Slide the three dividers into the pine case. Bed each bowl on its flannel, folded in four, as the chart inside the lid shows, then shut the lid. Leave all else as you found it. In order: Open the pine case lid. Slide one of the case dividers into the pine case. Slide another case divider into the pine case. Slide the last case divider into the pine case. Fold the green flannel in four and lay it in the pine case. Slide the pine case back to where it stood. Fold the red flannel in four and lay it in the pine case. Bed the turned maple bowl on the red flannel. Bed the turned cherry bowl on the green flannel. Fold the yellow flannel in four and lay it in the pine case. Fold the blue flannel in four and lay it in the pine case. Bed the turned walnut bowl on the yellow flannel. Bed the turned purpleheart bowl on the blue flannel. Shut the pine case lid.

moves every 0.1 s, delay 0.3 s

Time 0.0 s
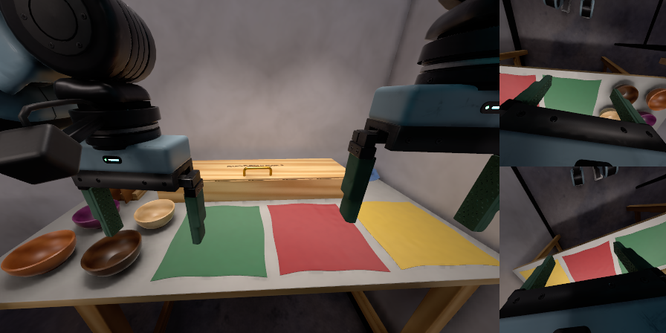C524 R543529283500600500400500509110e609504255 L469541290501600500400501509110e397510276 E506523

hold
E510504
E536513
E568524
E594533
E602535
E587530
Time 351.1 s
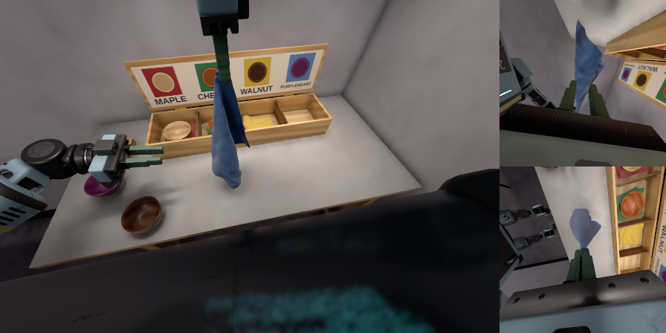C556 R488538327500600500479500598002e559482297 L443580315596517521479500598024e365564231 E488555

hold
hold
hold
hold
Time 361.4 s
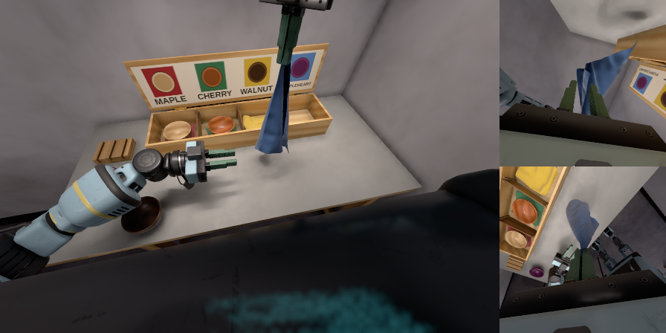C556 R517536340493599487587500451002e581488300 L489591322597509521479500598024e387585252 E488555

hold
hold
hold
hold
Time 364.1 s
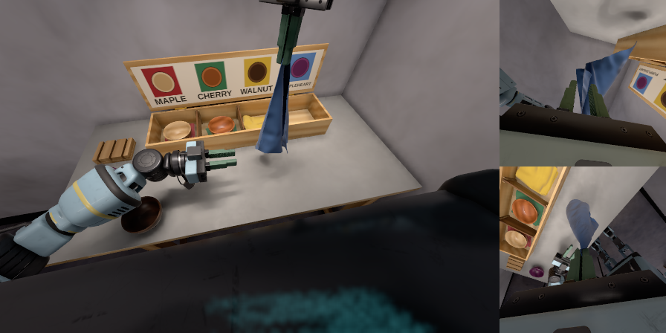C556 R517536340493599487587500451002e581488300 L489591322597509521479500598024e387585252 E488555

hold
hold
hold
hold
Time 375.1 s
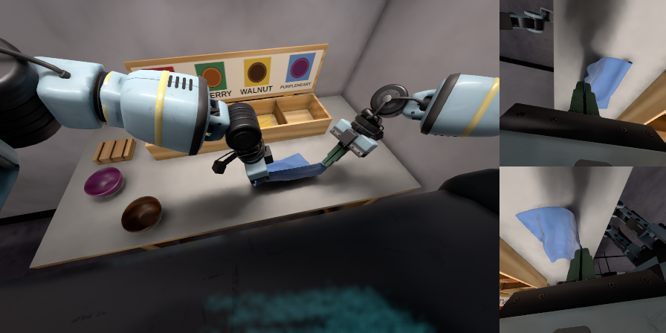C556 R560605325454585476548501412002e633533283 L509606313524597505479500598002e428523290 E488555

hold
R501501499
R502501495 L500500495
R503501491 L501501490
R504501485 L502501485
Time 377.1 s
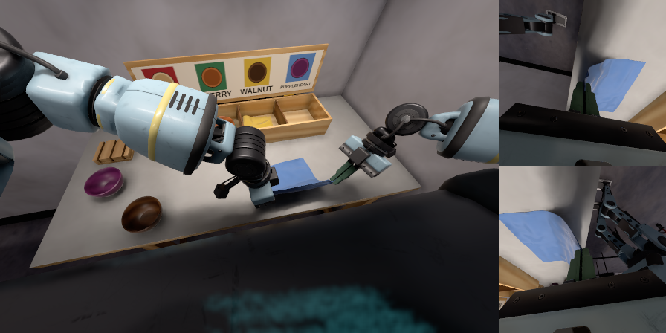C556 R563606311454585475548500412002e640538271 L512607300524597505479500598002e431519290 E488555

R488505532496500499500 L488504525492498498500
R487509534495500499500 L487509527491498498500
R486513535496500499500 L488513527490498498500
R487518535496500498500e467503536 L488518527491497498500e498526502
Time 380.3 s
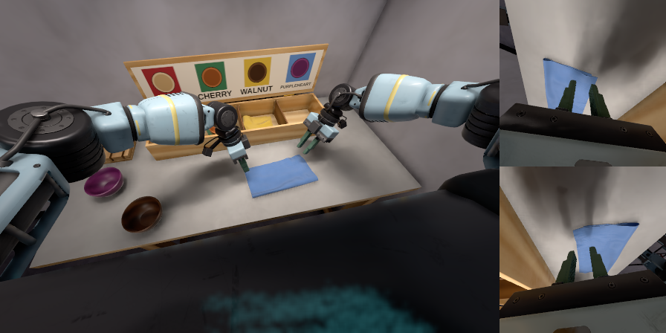C556 R550620355458588479548502412026e610541306 L495622335529595489471520594026e427544291 E488555

R498499496502494497503 L485493496504494504500
R496497493503491496500 L475487494506491506500
R495497491503489495504 L469485491506488508503e476466494
R495497491504488495500 L466484490507487509500e479462492
R496498491504488495500 L466486489506487509500e481466490
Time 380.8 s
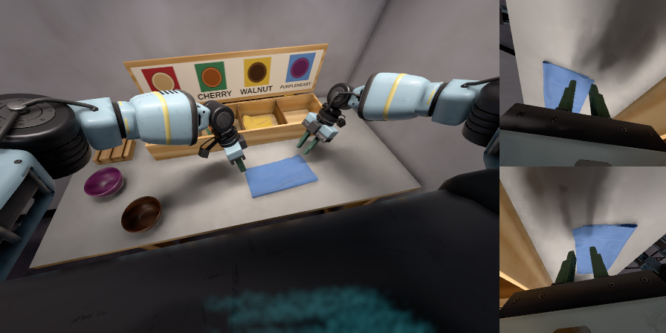C556 R549620353462590478553502415029e609540306 L491620334526596494465515592026e424541291 E488555

R496496492504488495500 L466488487503485506500e481473489
R496497492503488495504 L466493483500483504500
R495497492503488495500 L466495482498483502500
R495498491504487495500 L466496482497483501500
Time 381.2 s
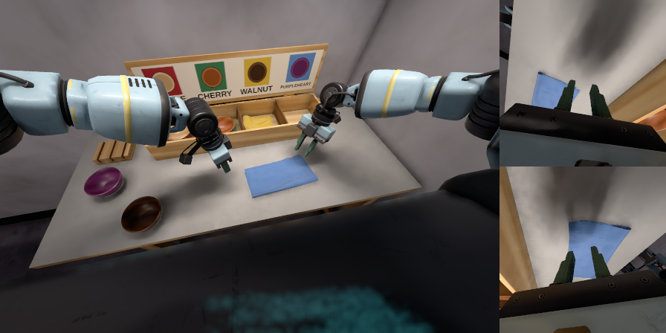C556 R547619349473594478568502427031e608537307 L477613329513599508446501584029e414526287 E488555

R495498491504487496500 L466496482498483502500
R495499490504487497504 L466496481498483502500e471497482
R494500489504487498500 L467496481498483502500e471499481
R493501489504487499500e497493501 L467496481498483502500e471501480
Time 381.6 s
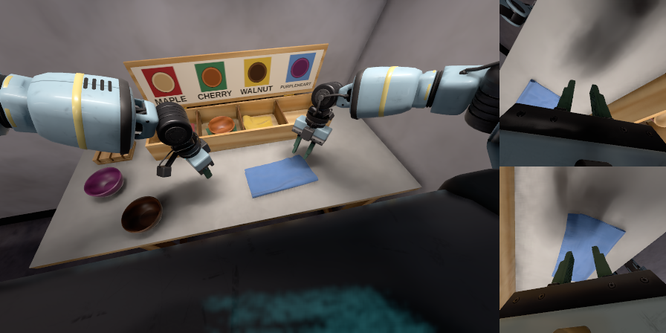C556 R545617346484597480581501441035e606534308 L462611321509599508426501567029e403519281 E488555

R493501489504487499500 L467496481497483502500e471503478
R493500489504487499504 L467496482498483501500e469509475
R493501488503487499500 L468497482498483501500e471508474
R493502488503487499500 L469499481498483500500
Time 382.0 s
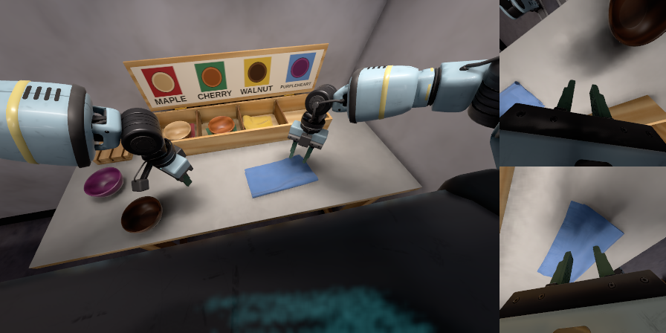C556 R543618341491598483591502458039e604531308 L447609312504600507411500545029e390518272 E488555

R494501489504487499500 L473501482498483498500e473513471
R494501489504487499504 L474503483499483497503
R493501489504487499500 L475504483499483496500
R492501489504487499500 L476503483499483496500
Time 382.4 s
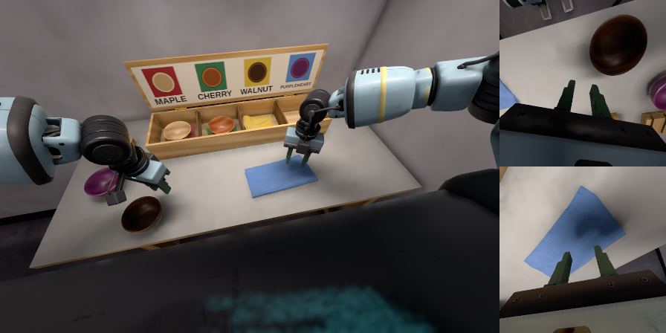C556 R540618336495599488597502478043e603529309 L433608304503600505402502520029e378521260 E489555

R493502488504487499500 L476504483499483496500
R493503488503487499503 L476503483499484496500e482516463
R492504488503487500500 L475503483499483497500e483517461
R492505488502486500500 L474504483499483497500e486513461
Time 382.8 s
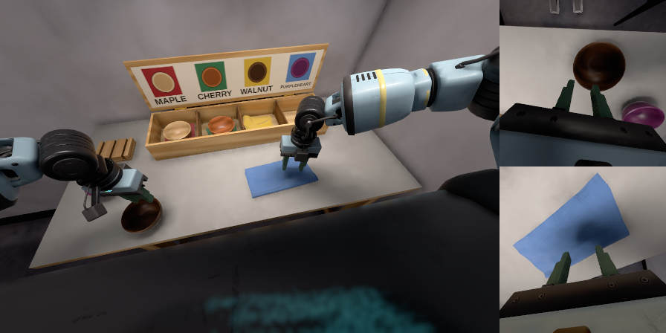C556 R537619331499600493600501498047e602528310 L422610296508600505400508494032e368526246 E488555

R492506487502486500500e497507502 L475504483499483496500e489510463
R492505488502487501500e500511501 L477503484500484496500
R494504491502490501500e500509501 L482503487500487497500
R496504493501493500503 L487502491499491498500
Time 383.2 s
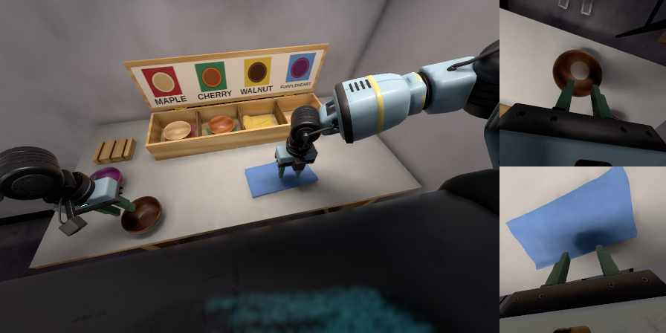C556 R533620325500600498598500519050e599528311 L411611288512599506406513468032e361532229 E488555

R498502497500496500500 L493501496499495499500
R499500500
hold
L500500500
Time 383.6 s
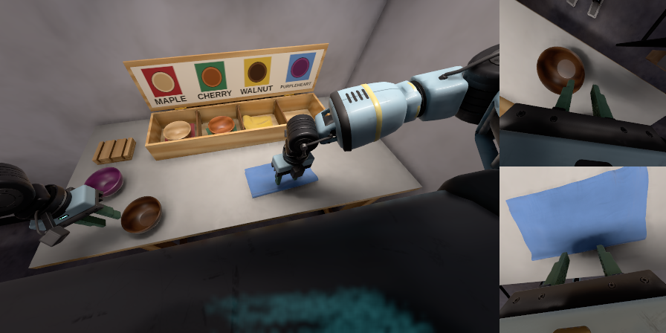C556 R531622321500600500595500532053e599531311 L404612283515599508414517452032e358536216 E488555

hold
hold
R500510498500502500503
R501520496500503500500
R501522495
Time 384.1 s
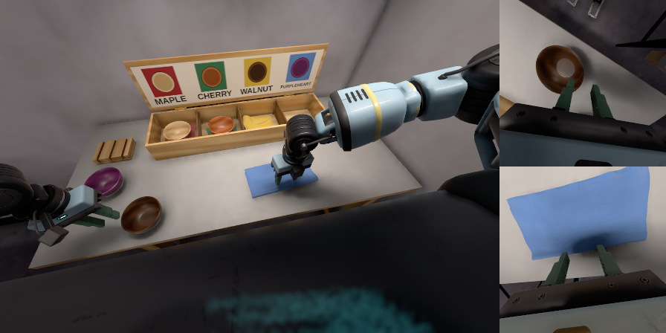C556 R531622321500600500595500533053e599531311 L404612283515599508414517452032e358536215 E488555

R501517497501501500500
R500512498
R500509499500500500500
R500505500
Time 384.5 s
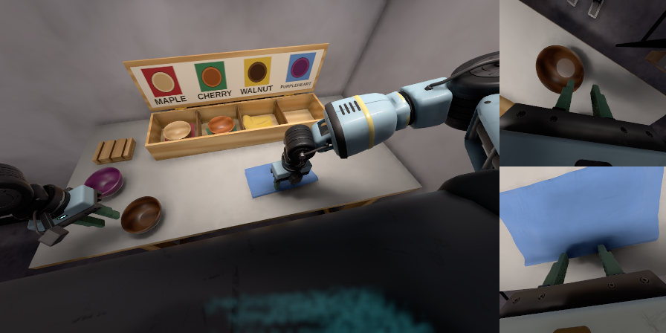C556 R531630320500600500595500530056e598535312 L404612283515599508414517452032e358536215 E488555

hold
hold
hold
R500501500500500500490
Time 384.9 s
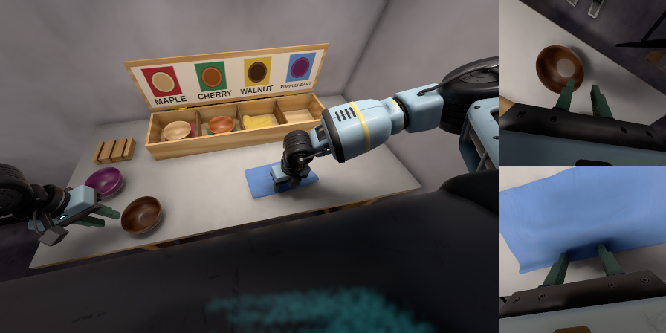C556 R531633319500600500596500530056e597537313 L404612283515599508414517452032e358536215 E488555

R500501500500500500490
R500501500500500500490
R500501500500500500494
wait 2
R501501500500500500490
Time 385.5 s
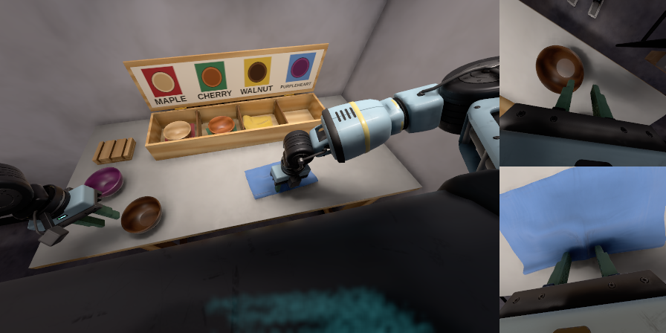C556 R531633319500600500595500530041e597537312 L404612283515599508414517452032e358536215 E488555

R501501500500500500490
R500501500500500500494
hold
hold
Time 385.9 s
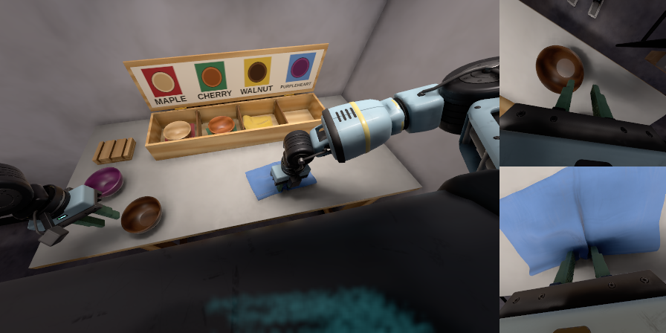C556 R531633319500600500596500530031e597538312 L404612283515599508414517452032e358536215 E488555

hold
R500501500500500499490
hold
R500501500500500500497
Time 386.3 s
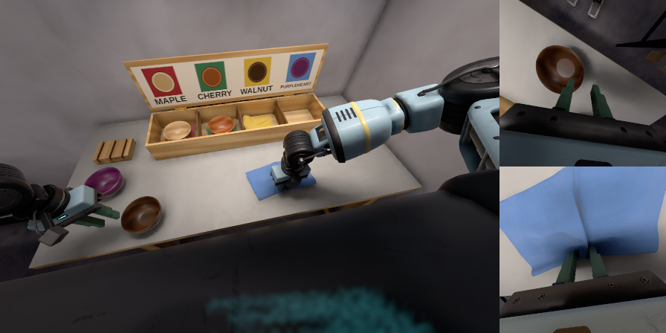C556 R531633319499600500596500530025e597538312 L404612283515599508414517452032e358536215 E488555

hold
hold
hold
hold
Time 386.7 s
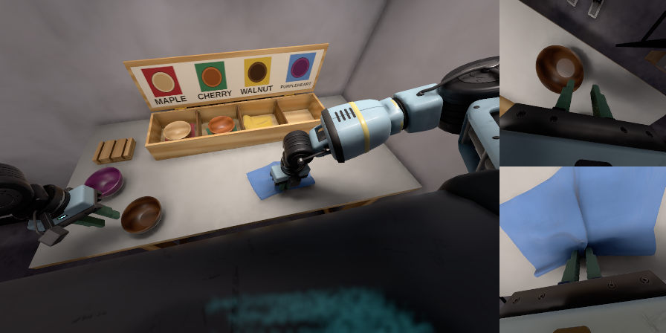C556 R531633319500600500596500530013e597537313 L404612283515599508414517452032e358536215 E488555

hold
R501498500500500500504
R501496500500500500515
R500492500
R499488501500500500510e500490499
R498486506
R496487511499500500504
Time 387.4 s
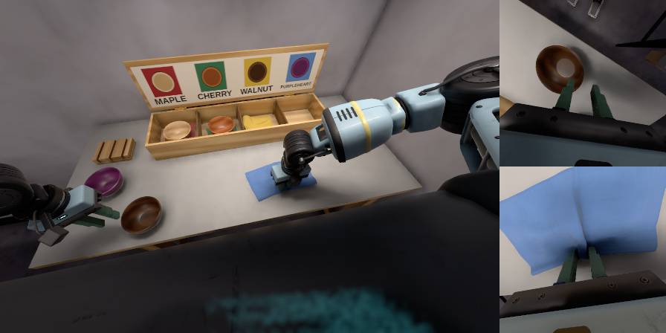C556 R531632319500600500595500530028e597537312 L404612283515599508414517452032e358536215 E488555

R494491519
R493493525
R495497518 L500500500
hold
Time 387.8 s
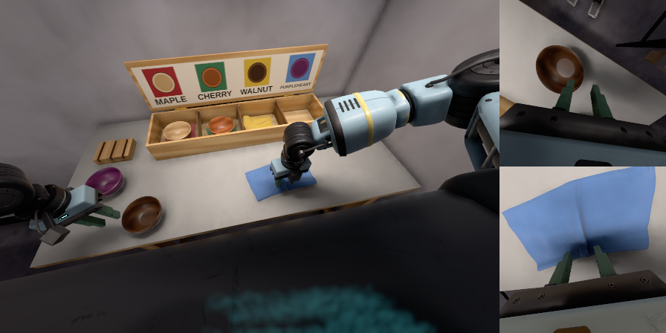C556 R530627322500600500596500530042e597534312 L404613283515599508414517452032e358536216 E488555

hold
hold
hold
hold
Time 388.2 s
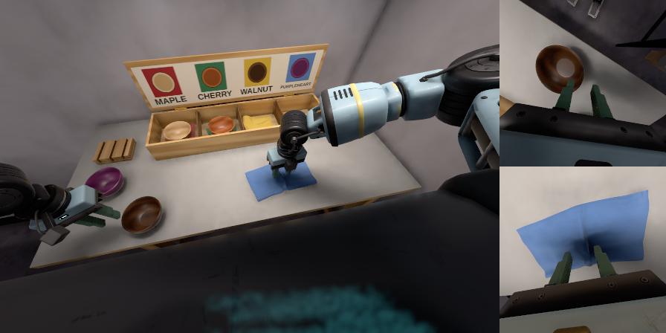C556 R528625329500600499596500530042e595534313 L404613283515599508414517452032e358536215 E488555

hold
R501501500
hold
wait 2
R500505502
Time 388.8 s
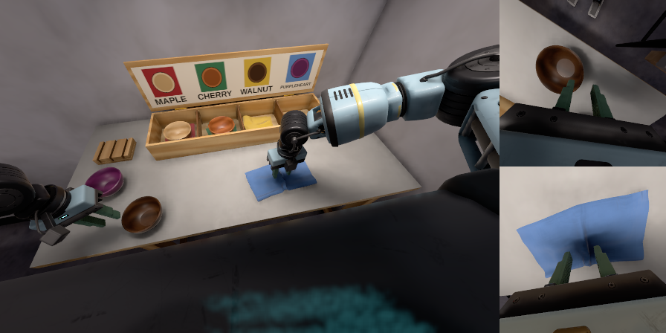C556 R528625329500600500595500530042e595534313 L404613283515599508414517452032e358536215 E488555

R500510503500500500496
R500513503
R500514502
R500512501
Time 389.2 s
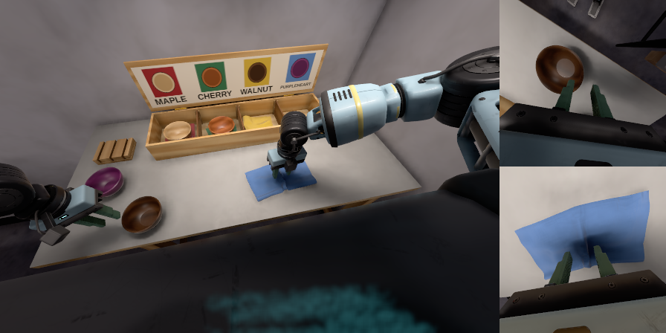C556 R528627330500600500596500530040e595534313 L404613283515599508414517452032e358536215 E488555

R500508500
R500504501
hold
hold
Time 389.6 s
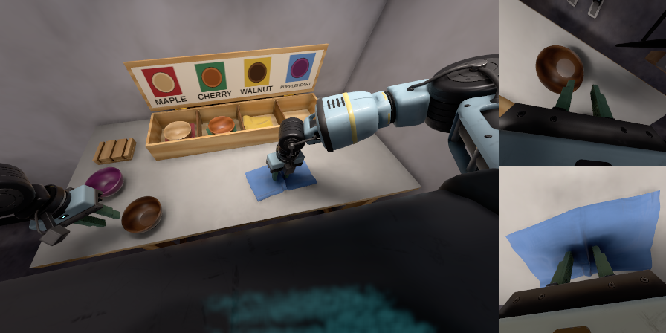C556 R528632330500600500595500530038e593538314 L404613283515599508414517452032e358536215 E488555

R500500499500500500490
R500500499500500500490
R500500500500500500490
R500500501500500500490
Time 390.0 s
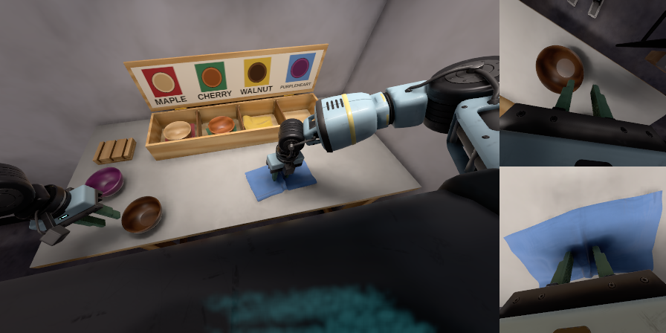C556 R528633331500600500595500530038e593539314 L404613283515599508414517452032e358536215 E488555

hold
hold
R500500499500500500491
R500500499500500500491
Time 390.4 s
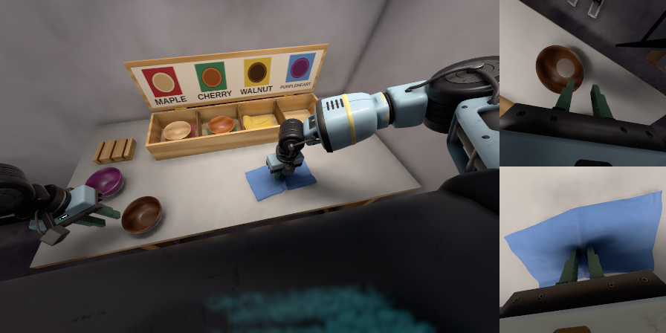C556 R528633331500600500596500530018e593539314 L404613283515599508414517452032e358536215 E488555

R500500500500500500495
hold
hold
hold
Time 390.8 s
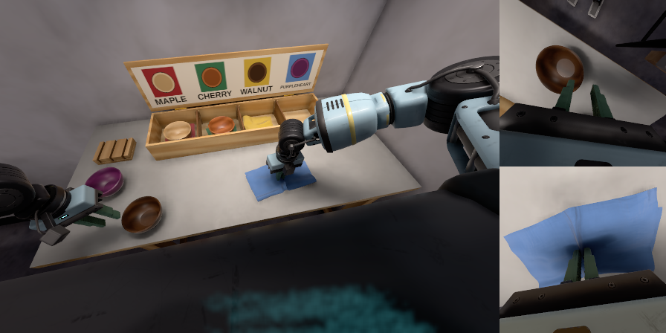C556 R528633330500600500595500530008e593539314 L404613283515599508414517452032e358536215 E488555

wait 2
R500495500
R500490500e501491500
R500484500
R500482500
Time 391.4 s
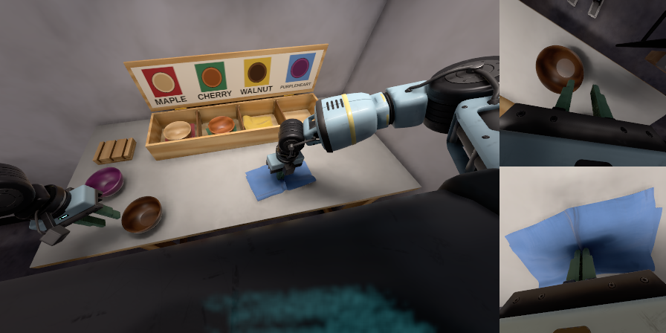C556 R528633330500600500595500530002e593539314 L404613283515599508414517452032e358536215 E488555

R500480501
R501482500
R500485500
R500490500
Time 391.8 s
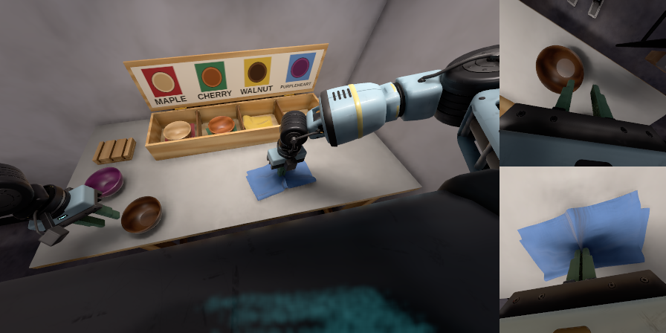C556 R528625330500600500595500530002e594534313 L404612283515599508414517452032e358536215 E488555

hold
R500499500
hold
hold
